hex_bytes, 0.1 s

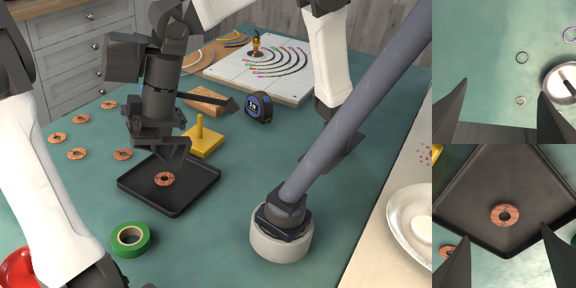R -69 440 573, -19 98 -7, 35 0 -94, 75. L -371 389 477, 3 100 1, -63 3 -78, 75. Camera 505, 2 59 81, 100 -3 0

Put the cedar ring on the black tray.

800802785800800800000800800800800800800000
